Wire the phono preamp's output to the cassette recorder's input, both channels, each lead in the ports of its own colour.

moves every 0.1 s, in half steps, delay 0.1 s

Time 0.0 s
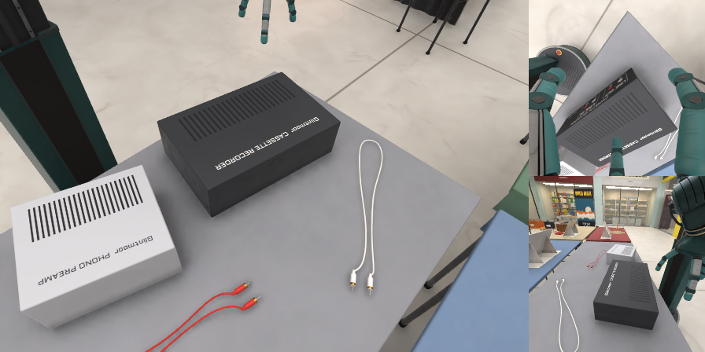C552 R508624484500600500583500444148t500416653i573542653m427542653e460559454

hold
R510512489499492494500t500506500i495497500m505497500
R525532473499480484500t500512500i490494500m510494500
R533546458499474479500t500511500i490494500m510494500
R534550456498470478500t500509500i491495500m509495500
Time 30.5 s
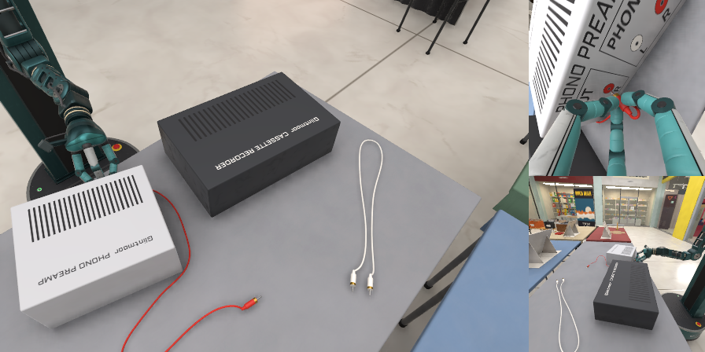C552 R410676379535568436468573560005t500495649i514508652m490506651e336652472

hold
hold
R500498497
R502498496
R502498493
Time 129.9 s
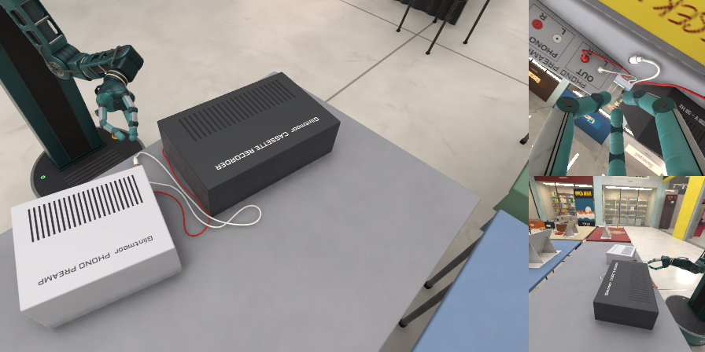C552 R418670416541537417583522551019t500482652i516509653m484509652e348670493

R498502501452460592500
R498502501454458594500
R499500498455458593500
R499500498460462586500
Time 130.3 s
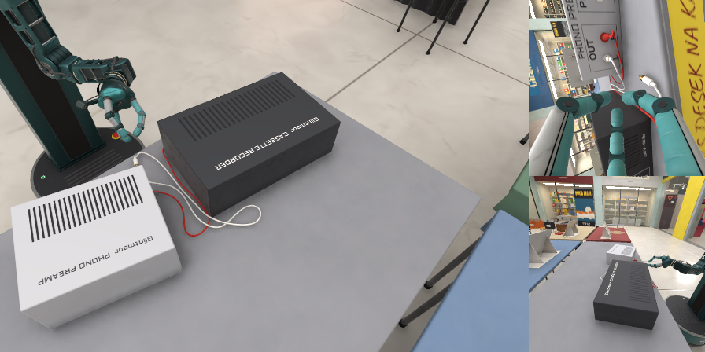C552 R418670416540537416529582550019t500482652i516509653m484509652e338673496

R497508500487478558500
R497514500515494530500
R498518501530504514500
R498520501534508513500
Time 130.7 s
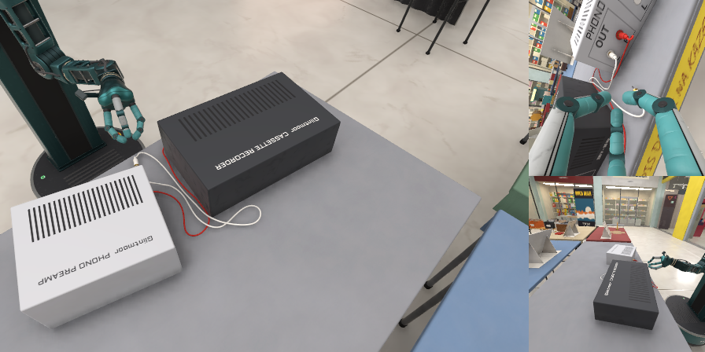C552 R417672416537546419481589542019t500482652i516509653m484509652e334674497

R498520501534508516500
R498518501531508515500
R498512501521504509500
R500506500
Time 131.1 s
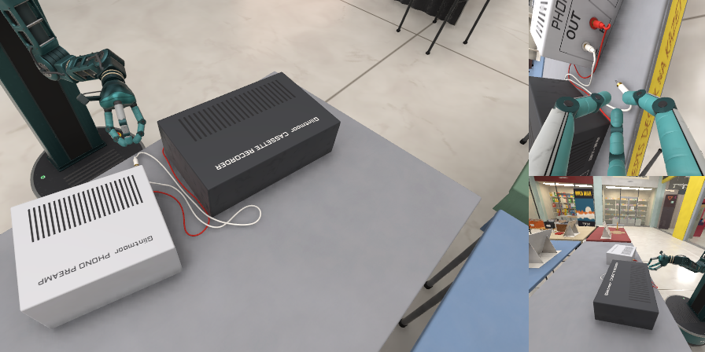C552 R417677416527567431476574563019t500482652i516509653m484509652e340673494

hold
hold
R507510484
R513520466500502500500
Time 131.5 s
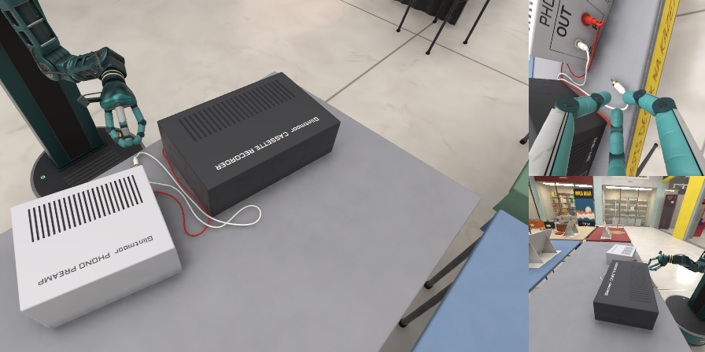C552 R416678416526570433475572565019t500482652i516509653m484509652e341672493

R514524457
R515524461499502498500
R509522477
R502520493
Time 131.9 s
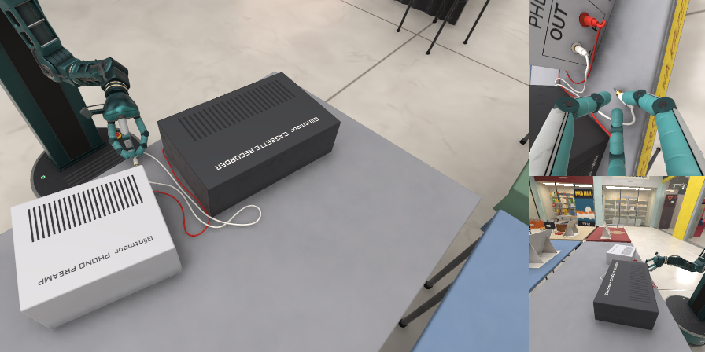C552 R419682409525570433476572566019t500482652i516509653m484509652e345671490

R500516500
R500514500
R500508500
Rt500503500i497498500m502499500
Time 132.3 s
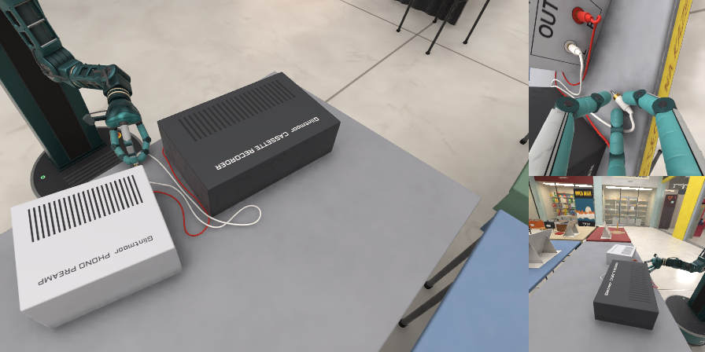C552 R420686408525569432477572565019t500482652i516509653m484509652e345671490

R500502500t500505500i495497500m504498500
R500502500t500505500
R500502500t500505500i496497500m504498500
R500502500t500501499i497498498m502499499
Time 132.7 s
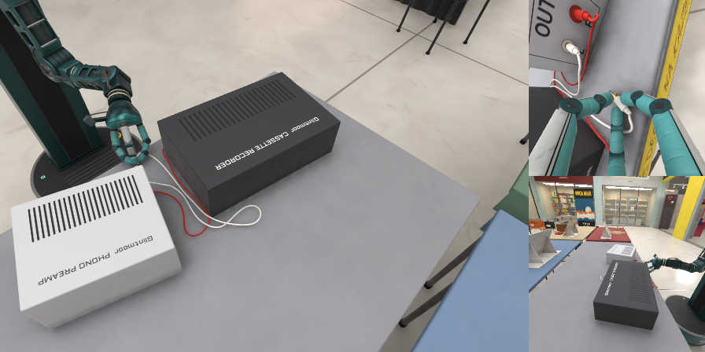C552 R420687408525569432477572565012t500487653i512507653m487508653e345671490

Rt500503498i493496496m506497497
R500502500t500505496i490494493m509495494
R500502500t500505497i490494494
Ri491495495m509495495
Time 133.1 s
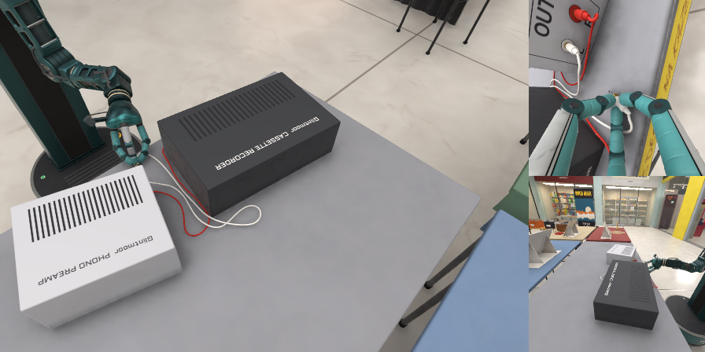C552 R420687408525569432477572565008t500490650i511506652m488507652e345671490

R500496500t500501500
R500492500
R500486500
R500478500
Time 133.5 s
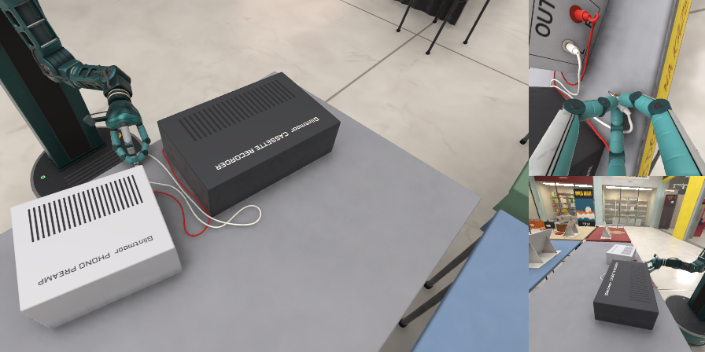C552 R420686408525569432477572565005t500493649i511506652m488507652e345671490

R500466500
R500456500
R500438500
R500430500
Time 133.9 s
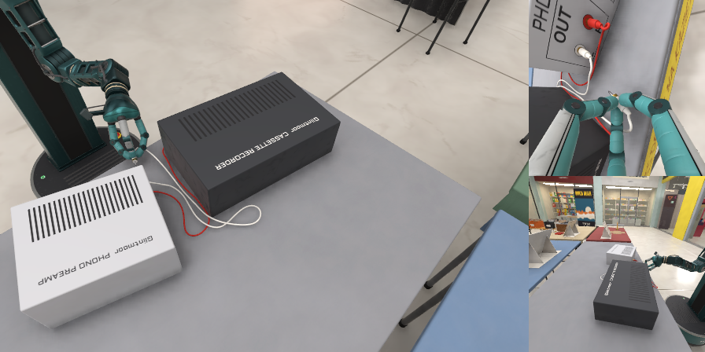C552 R420680408525569432477572565005t500493649i511506652m488507652e346671489

R500452500
R500482500
hold
hold
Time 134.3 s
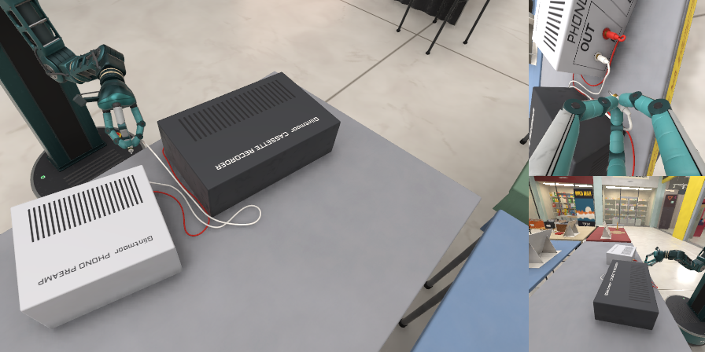C552 R420670408525569433477572565005t500493649i511506652m488507652e349670488

hold
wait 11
R488500529498500501500
R475502558498498504500
R473502573498498504500
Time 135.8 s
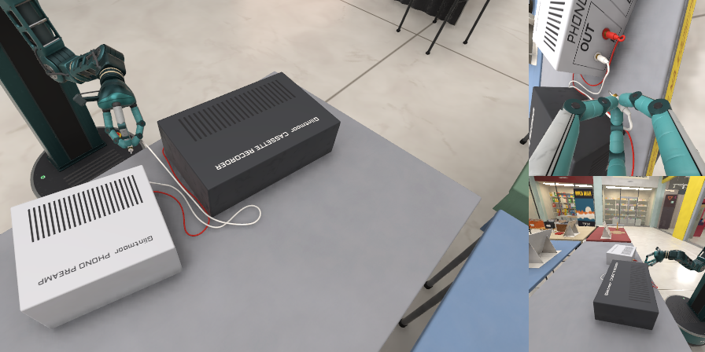C552 R419670410525569432476572565005t500493649i511506652m488507652e347670489

R478500573498498504500
R491502576500496503500
R505504574500494503500
R518502571500492503500
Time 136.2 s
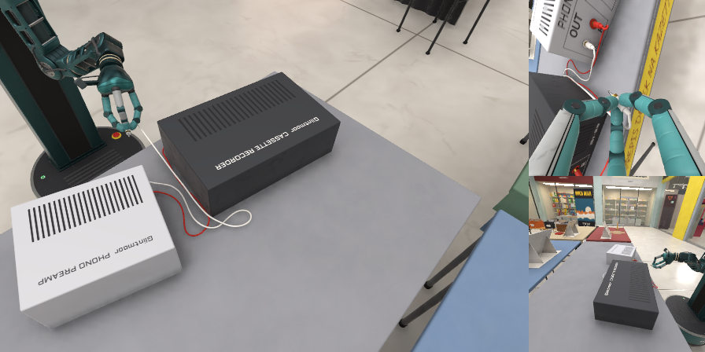C552 R414671426525569432473572563005t500493649i511506652m488507652e340673496

R531500568500492503500
R543500563500492503500
R552500555500492503500
R555500550500492503500
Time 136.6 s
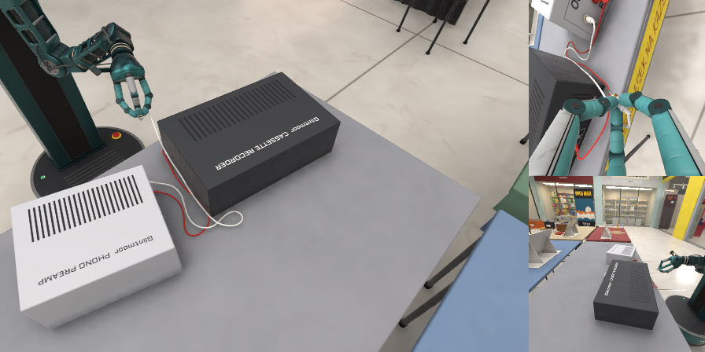C552 R420671440527569433468572561005t500493649i511506652m488507652e341673499

R558500548500494503500
R563500546498494501500
R564498545498492501500
R565500542501492502500
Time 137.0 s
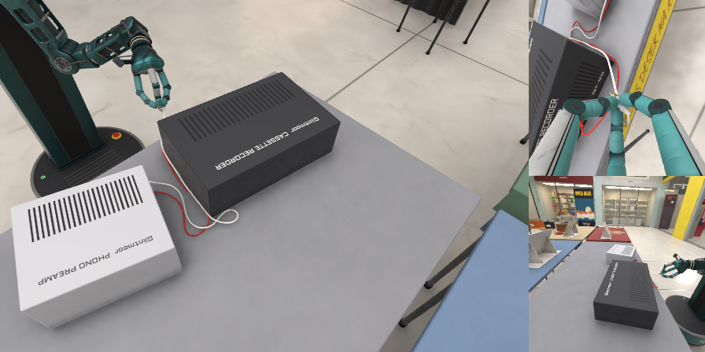C552 R433671450529569433464572559005t500493649i511506652m488507652e349671501

R565500540501492502500
R567498535498492501500
R568498534498492501500t500501500i494496497
R570500533500492503500
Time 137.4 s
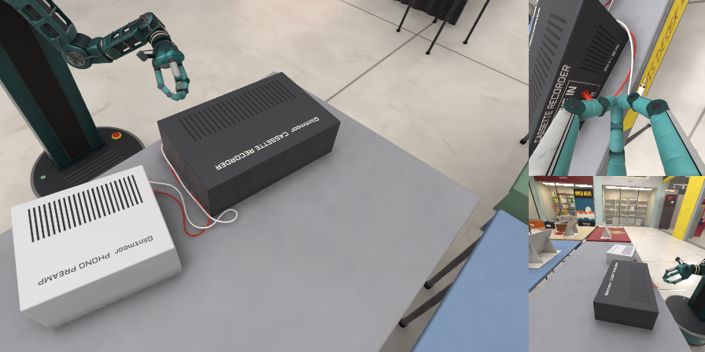C552 R447671459531569434460572556000t500493649i507504650m492504650e360666504

R570504527500492503500t500497503i502501502m499501503
R572506523500492503500t500497501i499500500m499500501
R571510516500492503500t500498502i502501501m498501502
R562520500500492503500i499500500m501500500
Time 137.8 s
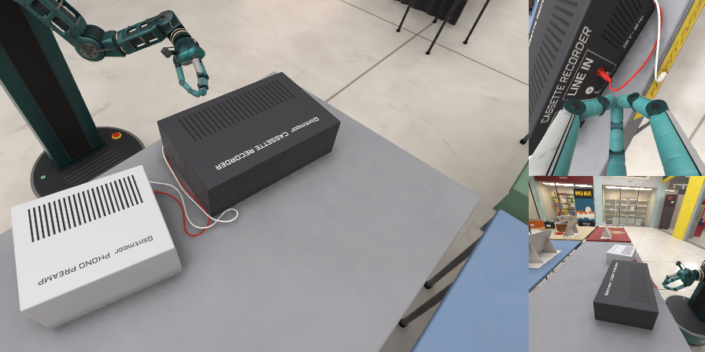C552 R464672466533569436455572553002t500490651i508504651m491505651e374658507

R551530486t500504499i495497498m504497498
R530524485t500501500i500500501m501500500
R510510494t500499501i502501501m499501501
R500500497500498500500
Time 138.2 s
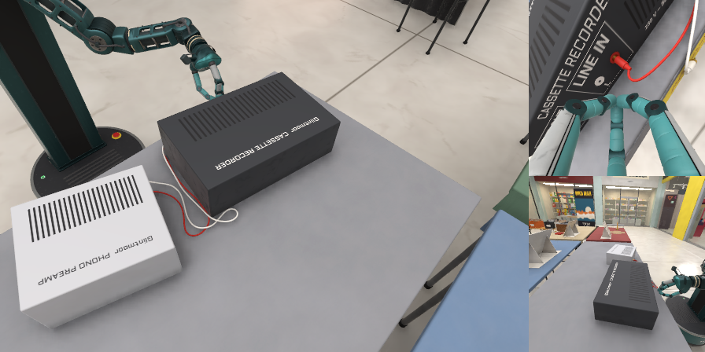C552 R473676464534569436452571552001t500491652i507504652m492505651e379654506

hold
hold
R489488512506502495500t500497499i503501500m498501500
R478478524511504488500t500492499i507504500m493504500
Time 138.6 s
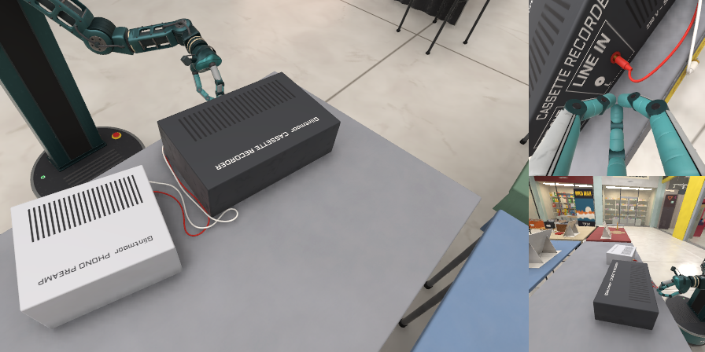C552 R473676464535569437452571551004t500490653i509505652m491505652e379654506

R478484521519508482500t500491500i508505500m492505500
R482496510523510478500
R487502503525512474500
R486504502525512474500t500499500
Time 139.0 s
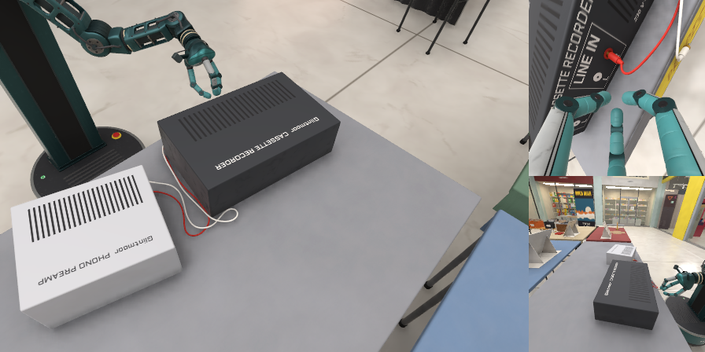C552 R469673468540572444463569562021t500481652i516509652m484509652e375657506

R484504503525510477500
R483506504525510477500
R481506503526512475500
R483508501526512475500
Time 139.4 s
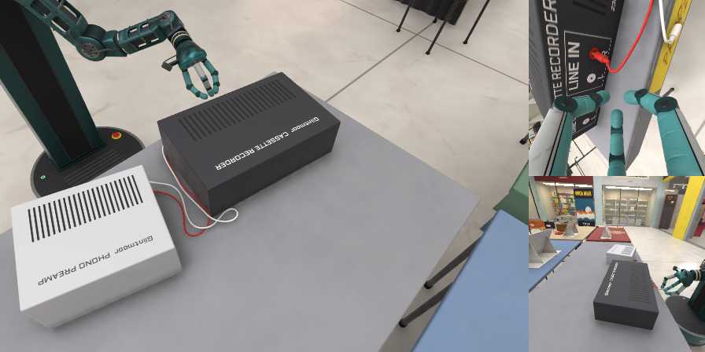C552 R466675469550573454481562577023t500480652i517510652m483510652e370660505

R483510501526512475500
R480510501526512475500
R479510502526510475500
R479510502526510475500
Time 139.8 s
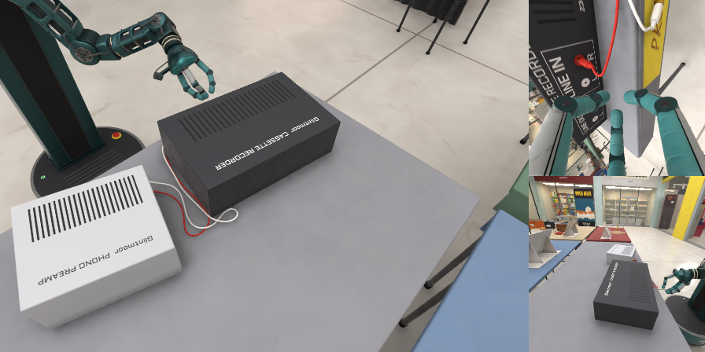C552 R462676469560571463499547588023t500480652i517510652m483510652e365664504

R479510502526512478500
R479512502526512478500
R479512502526512475500
R479512502526510475500
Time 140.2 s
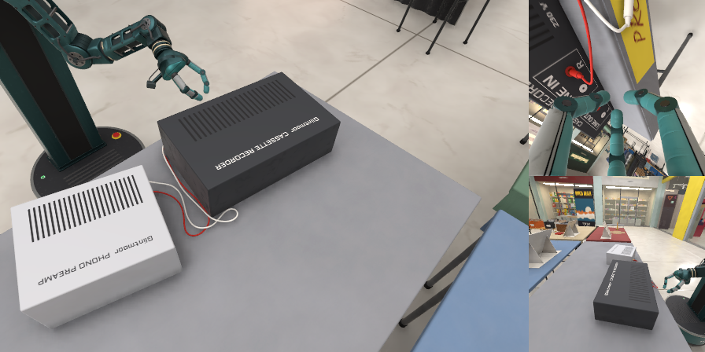C552 R458679470571565472515525596023t500480652i517510652m483510652e356668503

R479512502528510477500
R480514501528512477500
R479514500528512477500
R479514500526512478500
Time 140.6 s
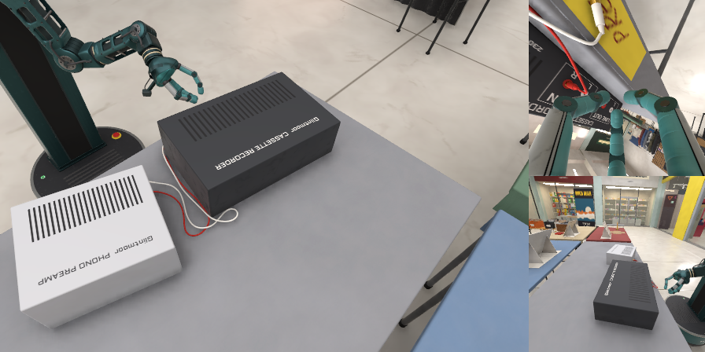C552 R454681471579558477524505597023t500480652i517510652m483510652e351670502

R479514500526512478500
R480514501528512477500
R480514501528512477500
R480514498528512477500
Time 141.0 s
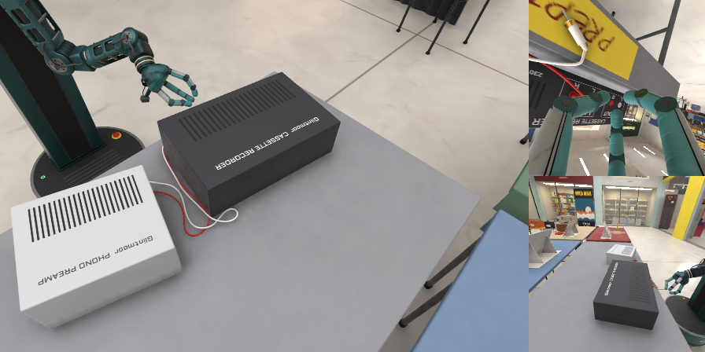C552 R450684471586548481531482593023t500480652i517510652m483510652e343672501

R482516497526512478500
R482516497526512478500
R482514497528512477500
R483514496529512478500
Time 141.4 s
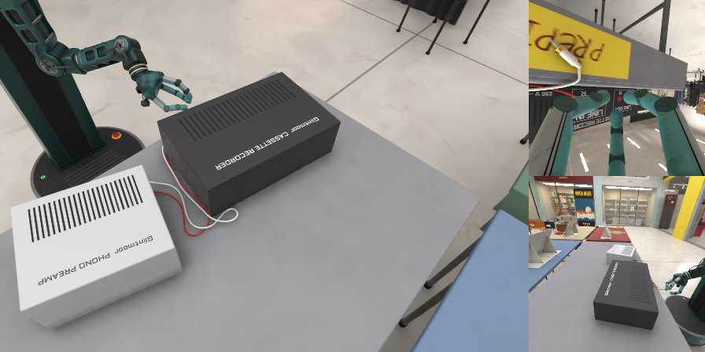C552 R446686470591537481534458584023t500480652i517510652m483510652e336674501

R485514497527512480500
R485516497527514480500
R483518496529514478500
R485516494528512477500
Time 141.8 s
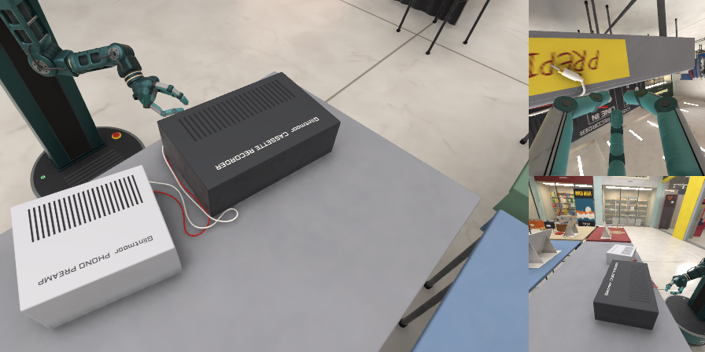C552 R443689470594526478533437570023t500480652i517510652m483510652e330675502

R486514496527512480500
R486514496527512480500
R486514496527514480500
R486514496529514478500
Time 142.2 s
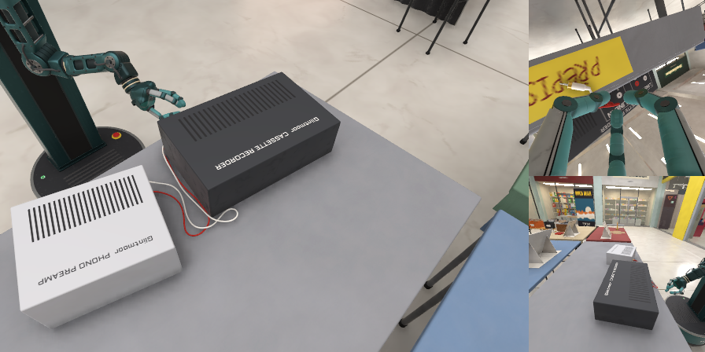C552 R440692469595516474528419552023t500480652i517510652m483510652e324675502

R486514496529512478500
R486514496527512480500
R489512496527514480500
R489512496527514480500
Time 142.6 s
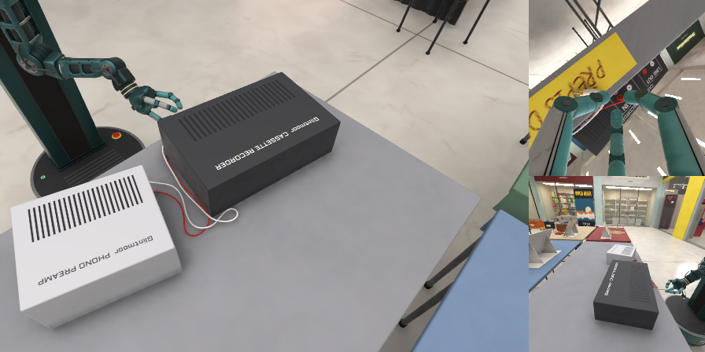C552 R437695467594507467518407531023t500480652i517510652m483510652e320675503

R489512496529512478500
R490512495529512478500
R490512495529512481500
R490510495529512481500
